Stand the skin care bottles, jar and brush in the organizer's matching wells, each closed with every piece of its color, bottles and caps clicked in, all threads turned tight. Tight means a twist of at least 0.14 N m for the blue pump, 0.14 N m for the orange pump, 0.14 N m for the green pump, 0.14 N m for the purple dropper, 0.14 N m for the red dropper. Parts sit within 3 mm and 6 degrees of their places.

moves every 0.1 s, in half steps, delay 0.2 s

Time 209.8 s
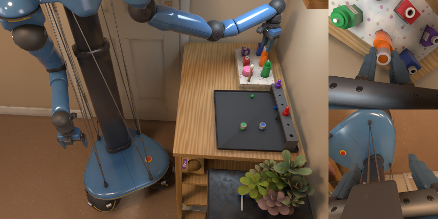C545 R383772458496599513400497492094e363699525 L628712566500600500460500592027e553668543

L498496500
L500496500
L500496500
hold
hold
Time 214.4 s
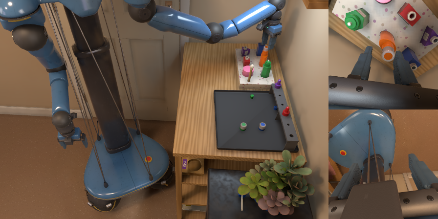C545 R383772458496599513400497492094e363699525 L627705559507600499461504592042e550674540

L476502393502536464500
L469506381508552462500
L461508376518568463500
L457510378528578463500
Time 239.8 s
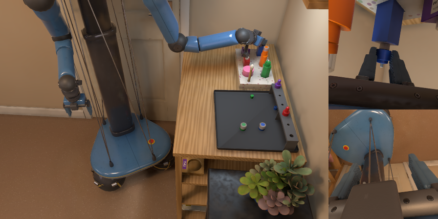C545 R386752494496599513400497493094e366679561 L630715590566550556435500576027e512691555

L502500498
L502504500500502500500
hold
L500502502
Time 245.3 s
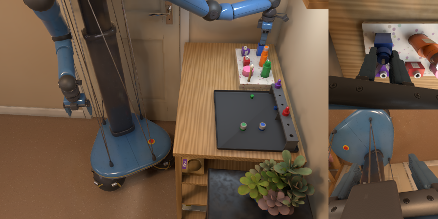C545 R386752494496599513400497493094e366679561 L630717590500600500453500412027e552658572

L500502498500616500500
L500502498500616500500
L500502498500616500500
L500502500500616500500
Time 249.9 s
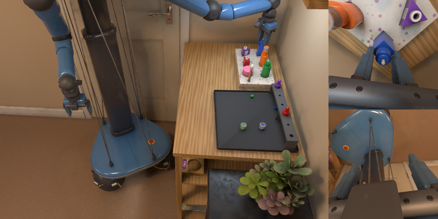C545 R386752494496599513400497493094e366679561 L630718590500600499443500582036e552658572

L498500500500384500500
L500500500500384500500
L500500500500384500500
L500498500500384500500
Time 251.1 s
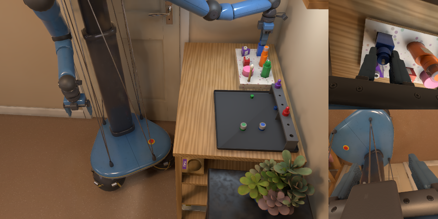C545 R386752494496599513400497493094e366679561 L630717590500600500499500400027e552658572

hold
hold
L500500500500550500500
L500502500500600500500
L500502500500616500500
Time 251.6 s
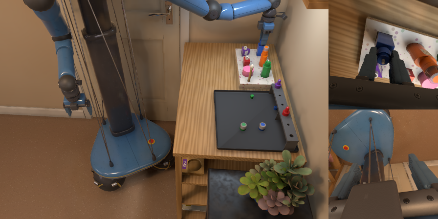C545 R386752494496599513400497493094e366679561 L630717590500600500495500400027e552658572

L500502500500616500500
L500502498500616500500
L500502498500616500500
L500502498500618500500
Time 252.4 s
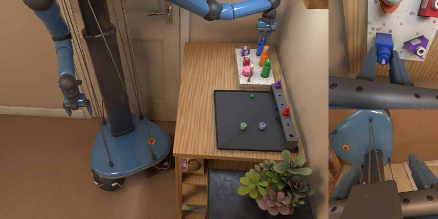C545 R386752494496599513400497493094e366679561 L630718590500600500403500526027e552658572

L500502498500616500500
L500502498500618500500
L500502498500616500500
L500502498500616500500
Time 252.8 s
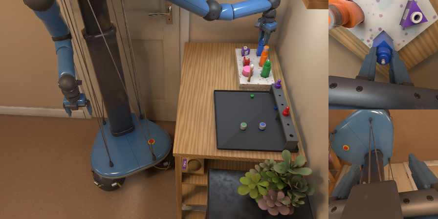C545 R386752494496599513400497493094e366679561 L630718590500600500471500596027e552658572

L500502500500616500500
L500502500500616500500
L500502500500618500500
L500502498500618500500
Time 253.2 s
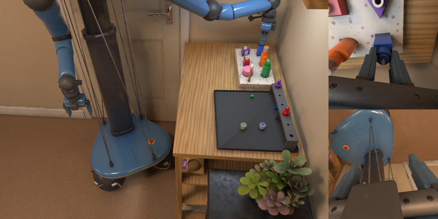C545 R386752494496599513400497493094e366679561 L630718590500600500546500589027e552658572

L500502498500616500500
L500502498500616500500
L500502500500616500500
L500502500500616500500
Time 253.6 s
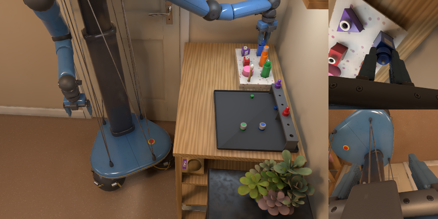C545 R386752494496599513400497493094e366679561 L630718590500600500598500519027e552658572

L500502500500616500510
L500502498500618500509
L500502498500610500500
L500502500500566500500
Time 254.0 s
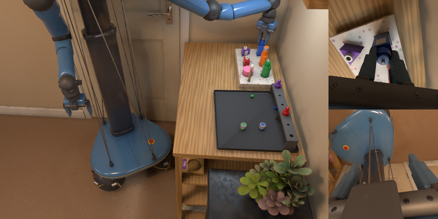C545 R386752494496599513400497493094e366679561 L630718590500600500576500435027e552658572

L500498502500522500500
hold
L500498500
hold
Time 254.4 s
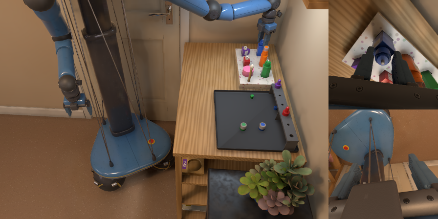C545 R386752494496599513400497493094e366679561 L630718590500600500543500410036e552658572

hold
L500500500500450500500
L500500500500400500500
L500500500500386500500
L498498500500384500500
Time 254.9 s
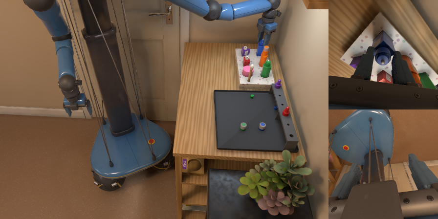C545 R386752494496599513400497493094e366679561 L630718590500600500566500425036e552658572

L498498500500382500500
L500500500500384500500
L500500500500384500500
L500498500500382500500
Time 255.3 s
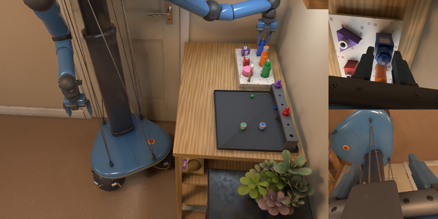C545 R386752494496599513400497493094e366679561 L630718590500600500600500493036e552658572

L500498500500382500500
L500500500500384500500
L500500500500384500500
L500500500500384500500
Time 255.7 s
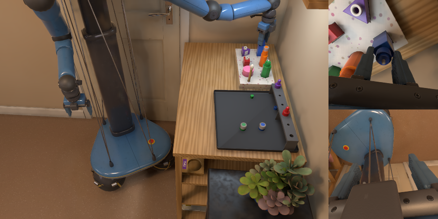C545 R386752494496599513400497493094e366679561 L630718590500600500567500574036e552659572

L500498500500384500500
L500498500498384500500
L500498500498384500500
L498500500500384500500
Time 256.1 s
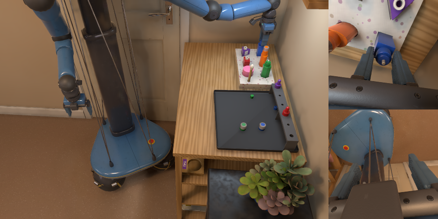C545 R386752494496599513400497493094e366679561 L630718590500600500485500599036e552658572

L498500500500384500500
L500500500500384500500
L500498500500382500500
L500498500500384500500
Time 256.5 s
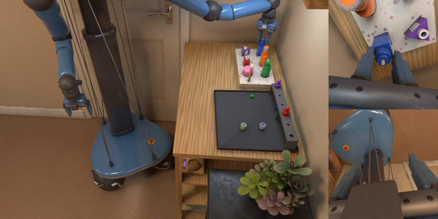C545 R386752494496599513400497493094e366679561 L630718590500600500408500540036e552659572

L500500500500384500500
L500500500500384500500
L500500500500384500500
L500498500500384500483
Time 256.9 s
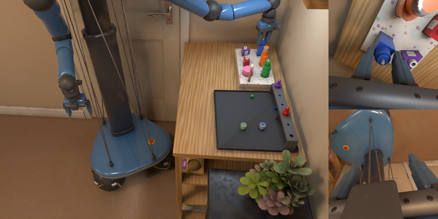C545 R386752494496599513400497493094e366679561 L630718590500600500407500463036e552658572

L500498500500384500500
L500500500500390500500
L500500500500434500500
L498500500500478500500
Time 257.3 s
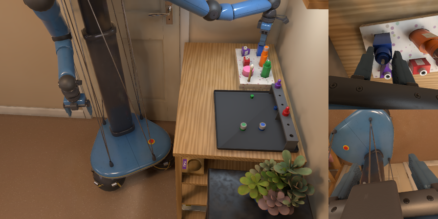C545 R386752494496599513400497493094e366679561 L630718590500600500481500402027e552658572

hold
hold
hold
hold
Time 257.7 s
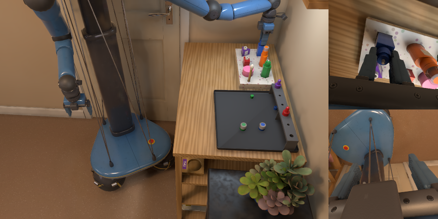C545 R386752494496599513400497493094e366679561 L630718590500600500500500400027e552658572

L498502498500550500500
L498502498500600500500
L498502500500616500500
L498502500500618500500
L498502500500618500500
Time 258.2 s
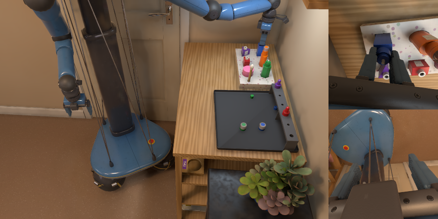C545 R386752494496599513400497493094e366679561 L630718590500600500454500411027e552658572

L498502500500616500500
L500502500500616500500
L500502500500616500500
L500502500500616500500
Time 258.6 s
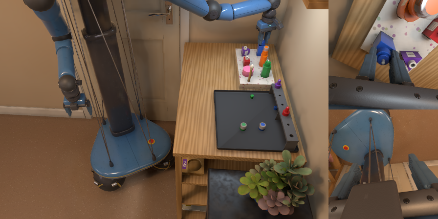C545 R386752494496599513400497493094e366679561 L630718590500600500402500481027e552658572

L500502500500616500500
L500502500500616500500
L500502500500618500500
L500502500500618500500
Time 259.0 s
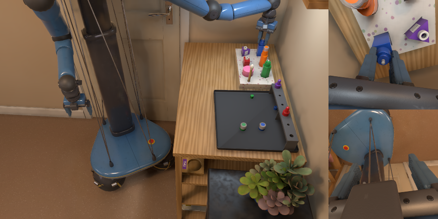C545 R386752494496599513400497493094e366679561 L630718590500600500431500573027e552658572

L500502500500616500500
L500502500500616500500
L500502498500616500500
L500502498500616500500
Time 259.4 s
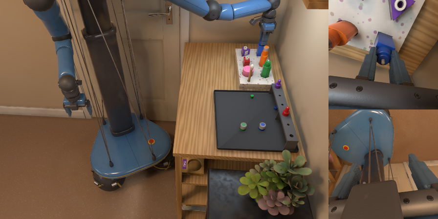C545 R386752494496599513400497493094e366679561 L630718590500600500514500599027e552658572

L500502498500616500500
L500502500500618500500
L500502500500618500500
L500502498500616500500
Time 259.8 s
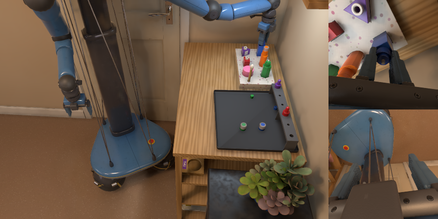C545 R386752494496599513400497493094e366679561 L630718590500600500580500560027e552658572

L500502498500616500500
L500502498500616500500
L500502498500618500510
L500502498500618500509
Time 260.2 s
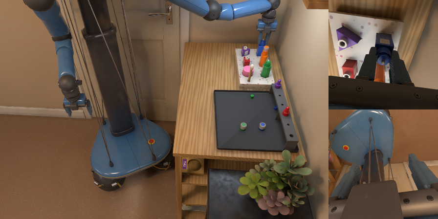C545 R386752494496599513400497493094e366679561 L630718590500600500597500475027e552658572

L498502498500608500500
L498502498500566500500
L500502498500522500500
hold
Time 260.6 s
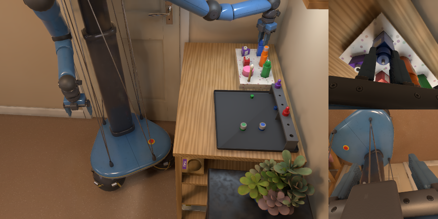C545 R386752494496599513400497493094e366679561 L630719590500600500545500411036e552658572

hold
hold
hold
L500500502500452500500
L500500500500402500500
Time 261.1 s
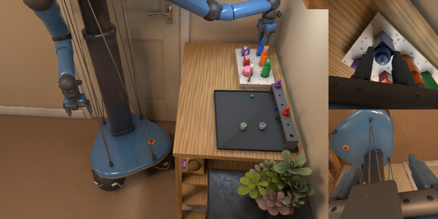C545 R386752494496599513400497493094e366679561 L630719590500600500544500410036e552658572

L498498500500384500500
L498498500500384500500
L500500500500384500500
L500500500500384500500
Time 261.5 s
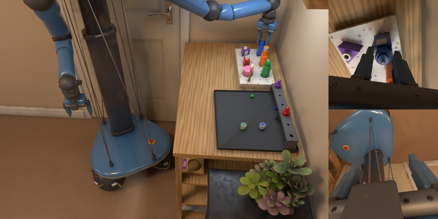C545 R386752494496599513400497493094e366679561 L630719590500600500592500461036e552658572

L500500500500384500500
L500500500500384500500
L500498500500384500500
L500498500500384500500
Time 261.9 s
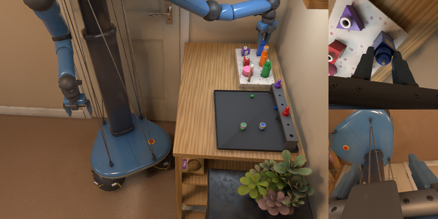C545 R386752494496599513400497493094e366679561 L630719590500600500583500556036e552658572

L500498500500384500500
L500500500500384500500
L500500500500386500500
L500500500498384500500
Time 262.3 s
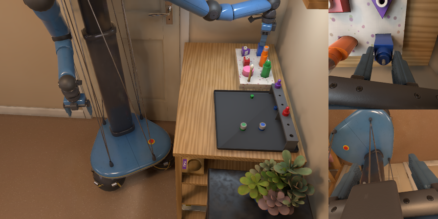C545 R386752494496599513400497493094e366679561 L630719590500600500508500600036e552658572

L498498500498384500500
L498498500500384500500
L500500500500384500500
L500500500500384500483
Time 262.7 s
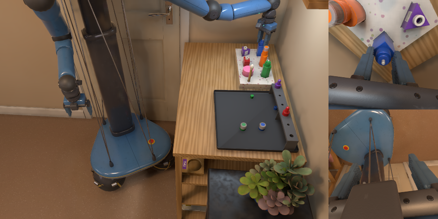C545 R386752494496599513400497493094e366679561 L630719590500600499435500576036e552658572

L500498500500384500500
L500500500500392500500
L500500500500434500500
L500498500500478500500
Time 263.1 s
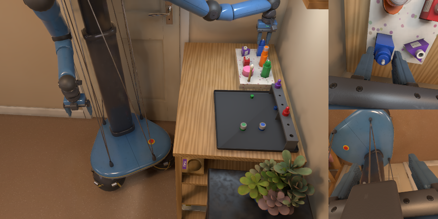C545 R386752494496599513400497493094e366679561 L630719590500600500401500489036e552658572

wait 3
L500498500500500500490
hold
hold
L498500500500550500500
L498500500500600500500
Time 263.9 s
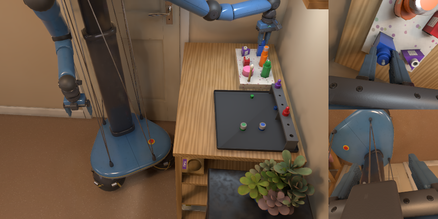C545 R386752494496599513400497493094e366679561 L630719590500600500402500479027e552658572

L500500500500614500500
L500500500500616500500
L500500500500616500500
L500500500500616500500
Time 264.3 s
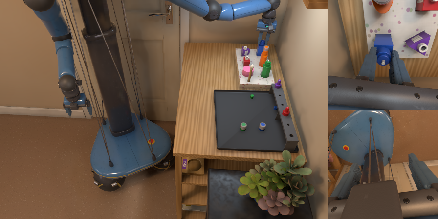C545 R386752494496599513400497493094e366679561 L630719590500600500407500538027e552658572

L500500500500616500500
L500500500500616500500
L500500500500616500500
L500500500500616500500
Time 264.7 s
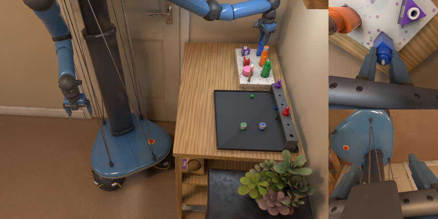C545 R386752494496599513400497493094e366679561 L630719590500600500482500598027e552658572

L500500498500616500500
L500498498500616500500
L500498498500618500500
L500498498500618500500
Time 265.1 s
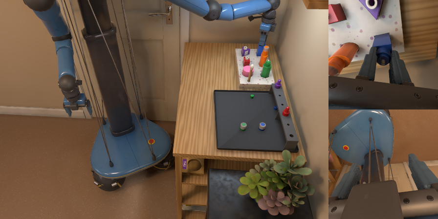C545 R386752494496599513400497493094e366679561 L630719590500600500565500576027e552658572

L498498500500618500500
L498500500500618500500
L500500500500620500500
L500500500500620500500
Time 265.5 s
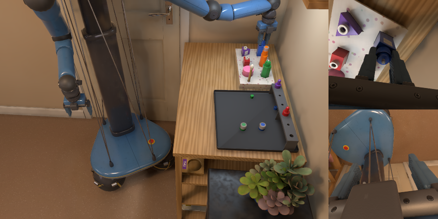C545 R386752494496599513400497493094e366679561 L630719590500600500600500498028e552658572

L500500500500620500500
L500500500500610500500
L500500500500568500500
L500500500500526500500
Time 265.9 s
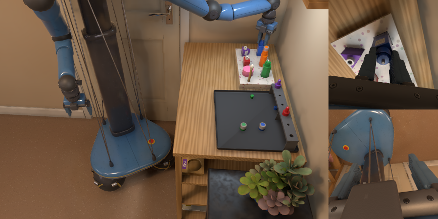C545 R386752494496599513400497493094e366679561 L630719590500600500569500428028e552658572

hold
hold
L500500500500504500512
hold
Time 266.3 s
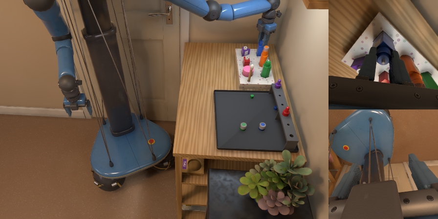C545 R386752494496599513400497493094e366679561 L630719590500600500545500411027e552658572

hold
hold
hold
L500498500500500500500
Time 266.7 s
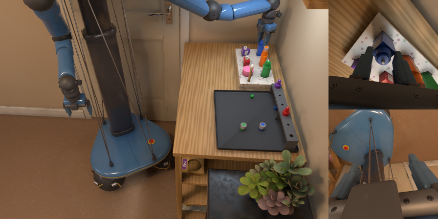C545 R386752494496599513400497493094e366679561 L630719590500600500544500410039e552658572

L500496500
L500484498500498500500
L500470496498494500500
L499456480498486498500
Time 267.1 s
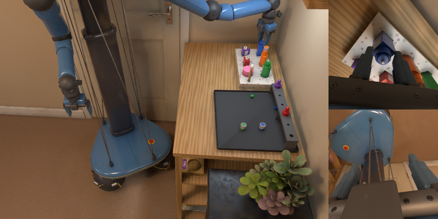C545 R386752494496599513400497493094e366679561 L630718590500600500545500410039e552658572

L498446458496472498500
L497450424494454498500
L500460398492436498500
L499476382488422497500
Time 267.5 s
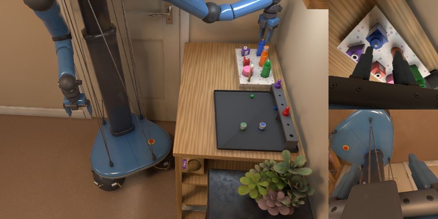C545 R386752494496599513400497493094e366679561 L630707580502600497563496423039e551661568

L499484376486414497503
L497494376482408499500
L499498378480406501500
L499502378480408503500
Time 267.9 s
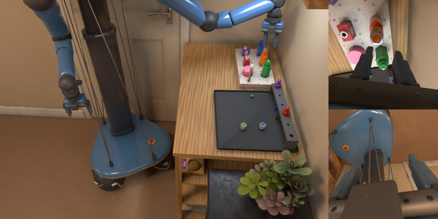C545 R386752494496599513400497493094e366679561 L629703556507599491594490468039e548665559

L499504376480412505500
L501508380480424505500
L503516390482438505500
L504526412488454503500
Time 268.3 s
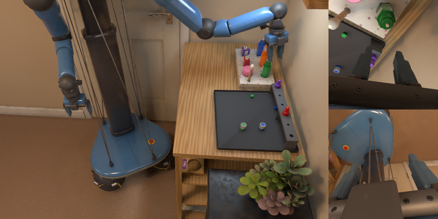C545 R386752494496599513400497493094e366679561 L629704529514598484593493536042e545669549

L505532438492470504500
L505534466494484502500
L505530486
L502516496
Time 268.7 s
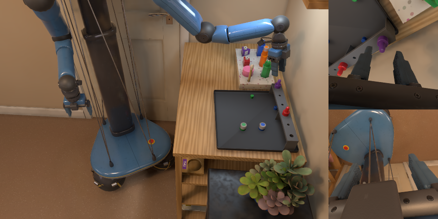C545 R386752494496599513400497493094e366679561 L630711511516597480577500564042e543669540

hold
hold
L502516498
L506536496
